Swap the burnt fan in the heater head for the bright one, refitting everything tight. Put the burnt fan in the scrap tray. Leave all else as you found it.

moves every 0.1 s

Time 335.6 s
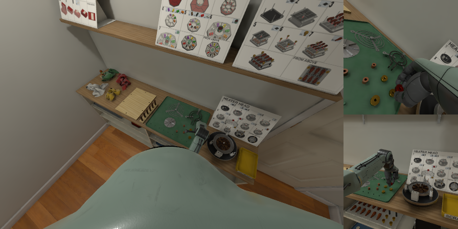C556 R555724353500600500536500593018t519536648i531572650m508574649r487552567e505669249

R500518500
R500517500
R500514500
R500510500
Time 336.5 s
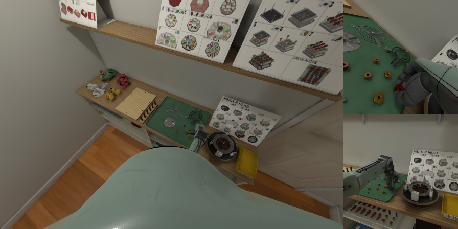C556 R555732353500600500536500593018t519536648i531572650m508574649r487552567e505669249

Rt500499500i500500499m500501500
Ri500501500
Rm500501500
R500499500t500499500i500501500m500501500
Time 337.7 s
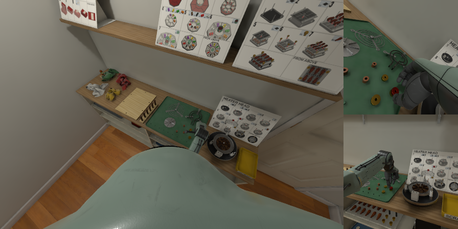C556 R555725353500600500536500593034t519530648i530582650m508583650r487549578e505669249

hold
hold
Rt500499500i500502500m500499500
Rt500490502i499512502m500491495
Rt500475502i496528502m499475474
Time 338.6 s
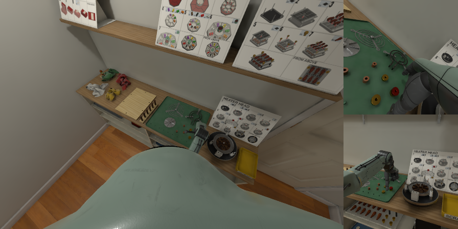C556 R555725353500600500536500593082t519488648i520624649m507553596r487548579e505669249

Rm501499493
hold
R502496499500501500500t500503501i499497501
R506488497500503500500t500507501i499493501
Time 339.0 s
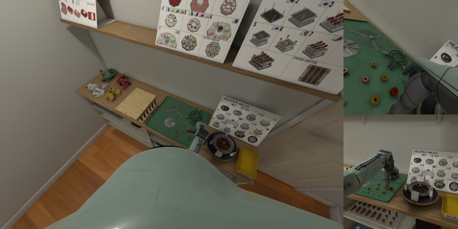C556 R555723352500600500537500593081t519488648i520623649m508552590r487548579e505669248

R512476494500505500500t500510501i499490501
R518465490500506500500t500511500i500490500
R524456487500508500500t500510500i500490500
R527452486499510500500t500510500i500490500
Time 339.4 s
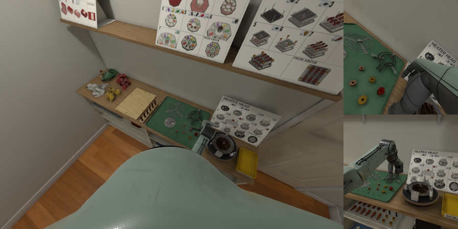C556 R564707348500600501546499589060t519502649i519609650m508552590r487548579e506669249

R534458483499513500500t500510500i500490498
R543470478499517500500t500510496i500490492
R549484474499519500500t501511489i501490487
R553495472499520500500t501510484i502491484
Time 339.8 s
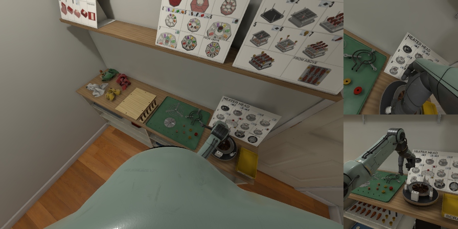C556 R583696338500600501567500574038t520517642i520594639m508552590r487548579e510669253

R551502472499519500500t501506487i502491488
R547504475499518499500t502506490i502491494
R538503480499515499500t501508495i501490499
R527502486499510499500t501510497i501495500
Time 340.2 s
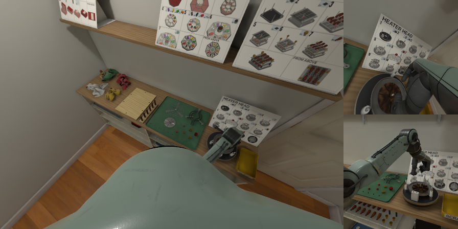C556 R601697328499600500583501556023t522526629i523582631m508552590r487548579e516668255

R516501492500506499500t500509499i500495500
Ri500498500
Rt500496500i501496499m500500499
Rt500496500i500499500m499500500
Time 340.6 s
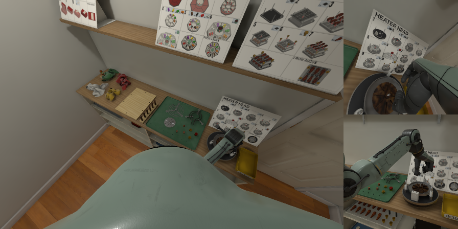C556 R604697327500600501585500553017t522530629i523578630m508552589r487548579e517668256

Rt501500500
Rt500504500
Rt500504500
Rt500502499i500498499m501500499
Rt500501500i500501500m501500500
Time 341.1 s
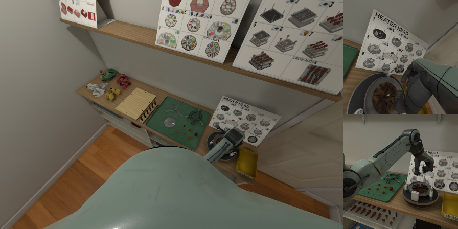C556 R604697327500600500585500553014t522533628i523578630m507552589r487548579e517668256

R500505500i500501500
R500514500
R500523500500499500500
R500529499500498500500
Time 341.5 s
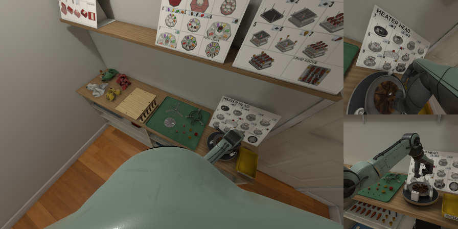C556 R604703327500600500585500553014t522533629i523579630m508552589r487548579e516668255

R500532499
R500530500
R499524500500499499500
R499516500
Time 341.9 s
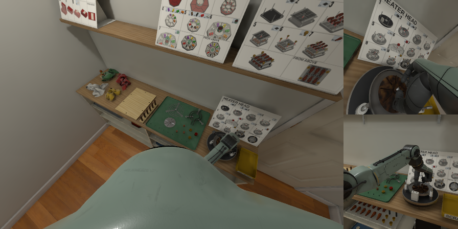C556 R604716327500600500584500555014t522533629i523579630m508552589r487548579e514668253

R500510500
R500508500
R500507500
hold
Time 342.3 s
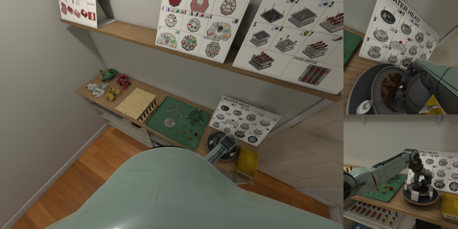C556 R604720327500600500583500555014t522533629i523579630m508552589r487548579e514668253

hold
hold
Rt500503500i500497500
Rt500505500i501495500
hold
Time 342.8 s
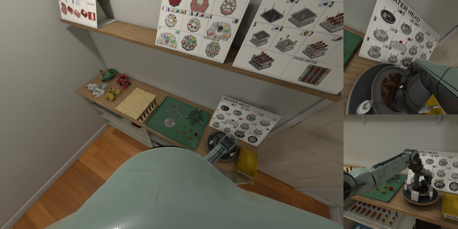C556 R604720327500600500583500555009t522536629i524576630m508552589r487548579e514668253

Ri501495500
Rt500497500i500495500
Ri500495500
Ri500495500
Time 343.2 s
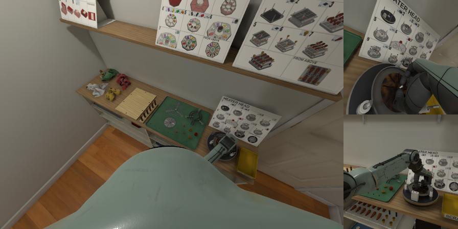C556 R604720327500600500583500555008t522534629i524570631m508552589r487548579e514668253

Rt500503499i500498499
R499499500t501508497i501495497m500500497r500500498
Rt501512496i502492495m500499496r500500496
Rt501511496i502490495
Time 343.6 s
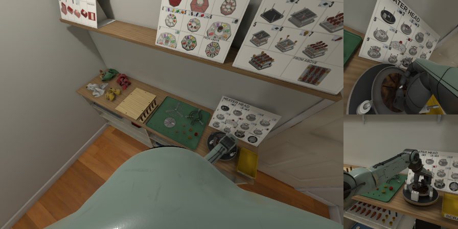C556 R604720327500600500583500555005t522537628i525570631m508552586r487548576e514668253

R500499500t501512495i502488494m500500496r500500496
Rm500500496r500500497
Rm500500496r500500497
Rm500500496r500501497
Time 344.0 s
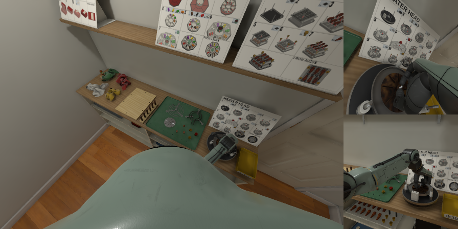C556 R604720327500600500583500555005t522537629i524570631m508552582r487548573e514668253

R500499500
Rm500500496r500501497
hold
R500499500m500501498r500501497
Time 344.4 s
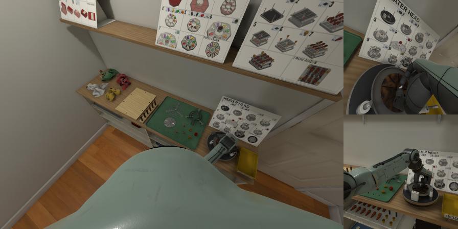C556 R604719327500600500583500555005t522537629i524570631m508552577r487550569e514668253

hold
R500499500m500502499r500502499
R500499500
R500498500
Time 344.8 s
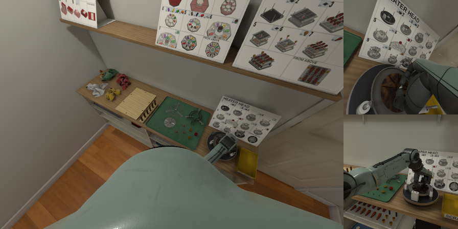C556 R604719327500600500583500555006t522537629i524570631m508554576r487552568e514668253

R500497500
hold
hold
hold
R500496500
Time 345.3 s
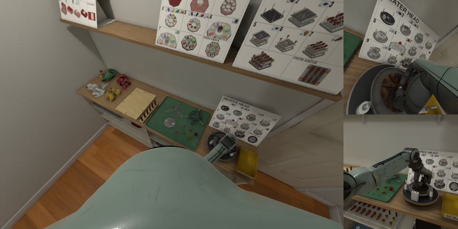C556 R604718327500600500583500555006t522537629i524570631m508554576r487552568e514668253

R500491500
R500488500
R499487500
R500482500
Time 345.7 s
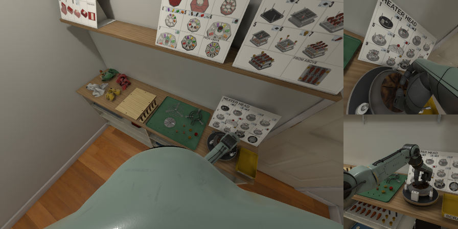C556 R604713327500600500583500555006t522537629i524570631m508554576r487552568e514668253

R500477500
R500474500
R500475500
R500478500
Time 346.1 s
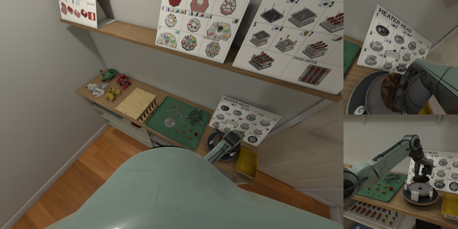C556 R604702327501600500583499555006t522537629i524570631m508554576r487552568e516668254

R500484500
R500492500
hold
hold
R500500500
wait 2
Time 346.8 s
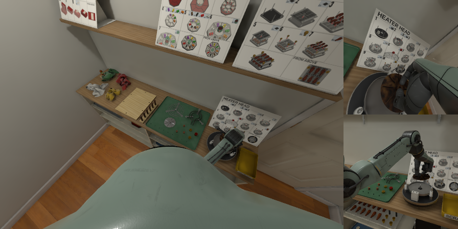C556 R604699327500600500583500555006t522537629i524570631m508554576r487552568e517668255

R506499495500498500500
R514499490500496500500
R524499483500493500500
R532498477500491500500
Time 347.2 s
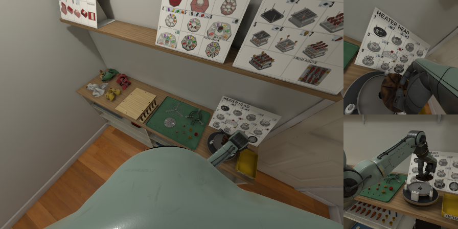C556 R610699322500600500580500560006t522537629i524570631m508554576r487552568e520667255

R536498472500489500500
R538498471500488500500
R539498470500487500500
R539498470500487500500
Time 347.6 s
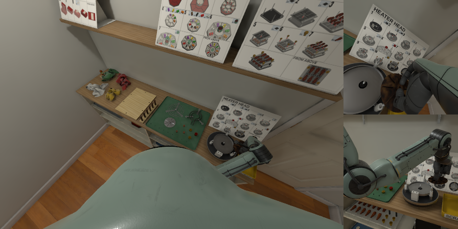C556 R626698310500600500567500574006t522537629i524570631m508554576r487552568e532664255

R539498470500488500500
R539499471500489500500
R533507475500490500500
R525517481500492499500
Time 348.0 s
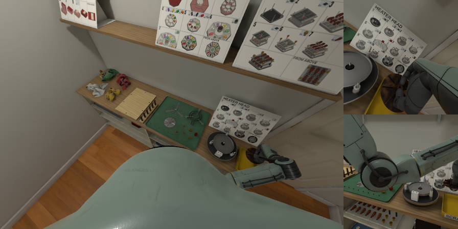C556 R642699298499600500553500585006t522537629i524570631m508554576r487552568e548658253

R513525490500496499500
R503530497
R499532500
R499531501
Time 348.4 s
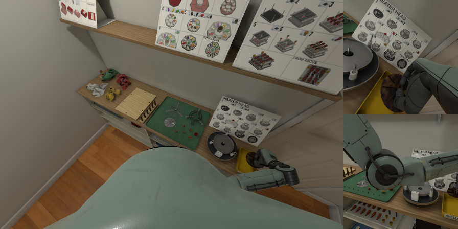C556 R646712295499600500550500587006t522537629i524570631m508554576r487552568e551656251

R499525501
R499518500
R499510500
hold
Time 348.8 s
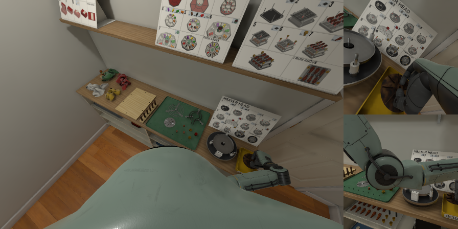C556 R646720295500600500550500586006t522537629i524570631m508554576r487552568e550656252

hold
hold
hold
R501506500
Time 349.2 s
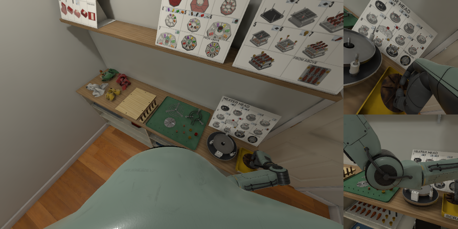C556 R646720295500600500550500586006t522537629i524570631m508554576r487552568e550657252

R501513501
R501518501
R501520501
R501521501
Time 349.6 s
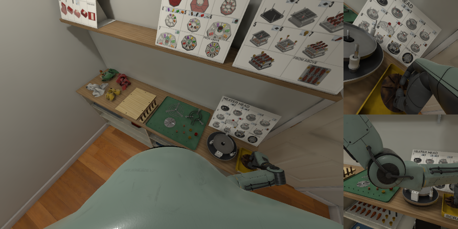C556 R646728296500600500550500586006t522537629i524570631m508554576r487552568e552656252

R500521501
R499517500
R500512500
R500509500
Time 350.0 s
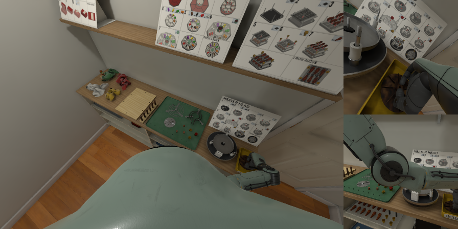C556 R646735296500600500550500586006t522537629i524570631m508554576r487552568e554654252

R500508500
R499505499
hold
hold
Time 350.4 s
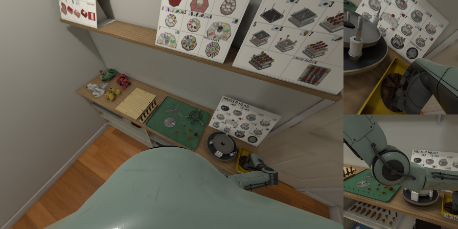C556 R646737296500600500550500586006t522537629i524570631m508554576r487552568e555654252

R500500500
hold
Rt500509496i502490495
Rt500503499i501497499
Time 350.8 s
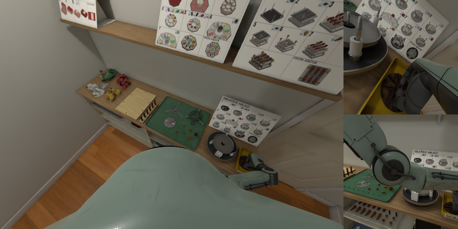C556 R646738296500600500550500586006t522537629i524569631m508554576r487552568e555654253

Rt500499500i500501500
hold
Rt500498500i499502500
Rt500497500i499505500m500499504r500499503
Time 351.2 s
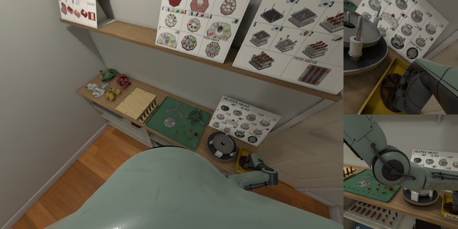C556 R646737296500600500550500586008t522535629i524571631m508554576r487552568e555654253

Rt500495500i499508500m500500507r500499506
Ri499507499m500500507r500499506
R500498500t500499500m500500507r500499506
R500491500t500502500m500499506r500498505
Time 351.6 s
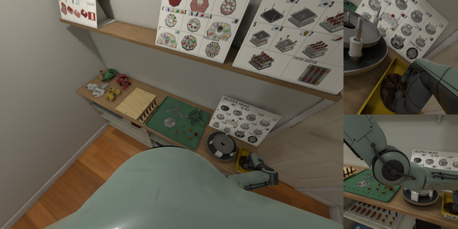C556 R646737296500600500550500586015t522532629i523579630m508553585r487550576e555654252

R500482500m500499505r500498505
R499471500
R498463501
R493458504
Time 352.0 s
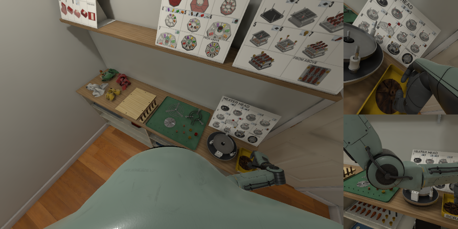C556 R646723296501600500550499586013t522534629i523579630m508552589r487548579e551656252

R487454509500499501500
R480453513499498501500
R474453517500497501500
R467458521500497501500
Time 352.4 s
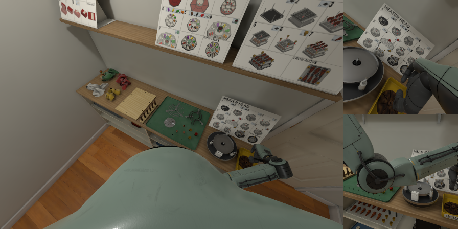C556 R636703302501600500548499588013t522534629i523579630m508552589r487548579e544660253

R461465525500497501500
R455479528500496501500
R451491530500496501500
R449497531500496501500
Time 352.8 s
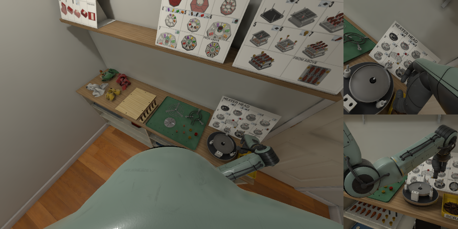C556 R616695314501600500543500590013t522534629i523579630m508552589r487548579e533664255

R449499531500496501500
R450500531500496501500
R451500531500496501500
R450500531501495501500
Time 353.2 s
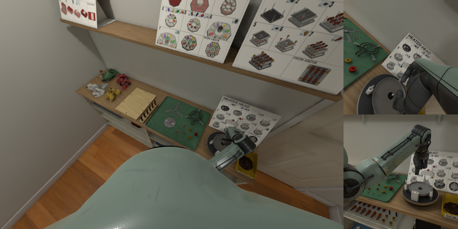C556 R594694328501600499538500592013t522534629i523579630m508552589r487548579e521667255

R450500530501495501500
R450501530501496501500
R450502531500496501500
R451506531500496501500
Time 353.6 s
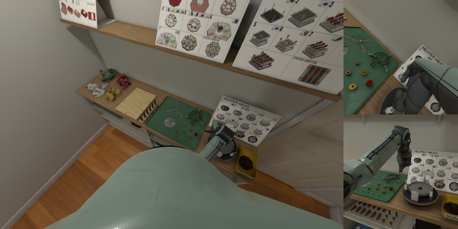C556 R572695341501600499532501595013t522534629i523579630m508552589r487548579e512669254

R451511530501496501500
R452515529501496500500
R453518528501496500500
R453520528501496501500
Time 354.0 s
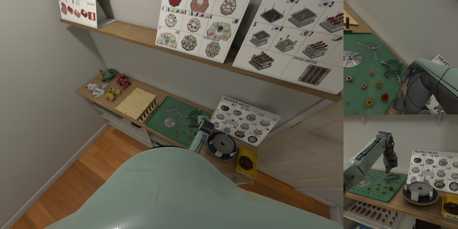C556 R551702354501600499527500596013t522534629i523579630m508552589r487548579e507669252

R453521529501497501500
R454522529501497501500
R454522529501496501500
R454521529501496500500
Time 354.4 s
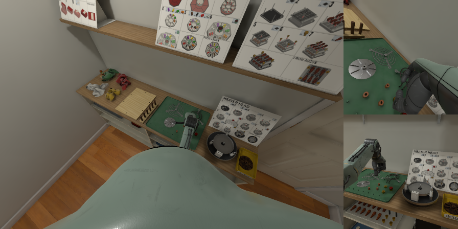C556 R530711366500600499522501598013t522534629i523579630m508552589r487548579e505669254

R454521529501496500500
R454521528501496501500
R454521528501496501500
R457519526501497501500
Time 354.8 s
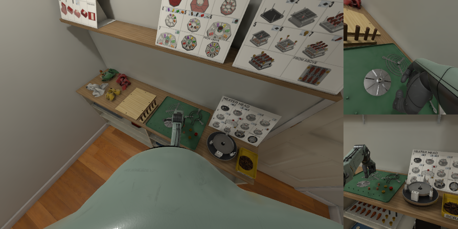C556 R510721378500600499516500599013t522534629i523579630m508552589r487548579e503668261

R462517524501497501500
R473513518
R483508512501499500500
R492503506
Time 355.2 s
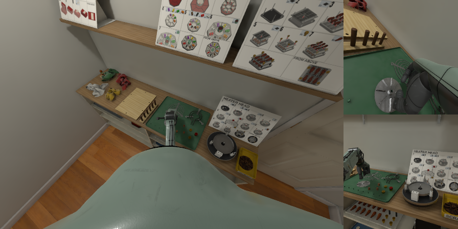C556 R499725385501600500514500599013t522534629i523579630m508552589r487548579e501666268

hold
hold
hold
hold
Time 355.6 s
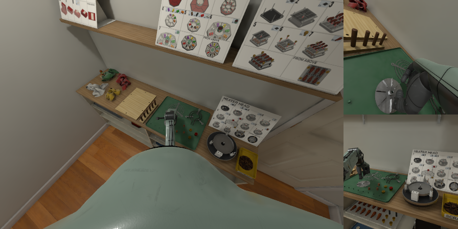C556 R499725385500600500514500599013t522534629i523579630m508552589r487548579e501666269

R500508500
R499516500
R499521500
R499520500
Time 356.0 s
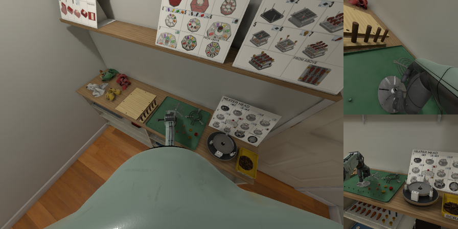C556 R499733385500600500514500599013t522534629i523579630m508552589r487548579e501666269

R500516499
R500510500
R500508500
R500507500
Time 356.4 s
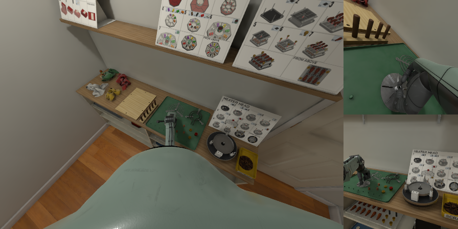C556 R499737385500600500514500599013t522534629i523579630m508552589r487548579e501666270

R500504500
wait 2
Rt500501500i500499501
Rt500504500i500496501
Ri501495500
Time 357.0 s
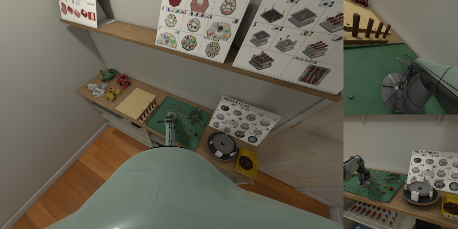C556 R499738385500600501514499599010t522536629i523577631m508552589r487548579e501666270

Rt500504500i501495500
Rt500498500i501495500
Ri500495500
Ri500499500
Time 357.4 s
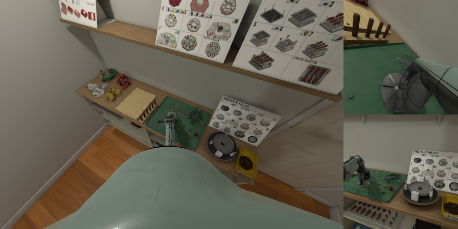C556 R499738385500600500514500599008t522535629i524571631m508552589r487548579e501666270

Rt500504498i500497498m500500499r500500499
R500499500t501509496i501494496m500500496r500500496
Rt501513495i502490495
Rt501509497i502492496m500500496r500500496
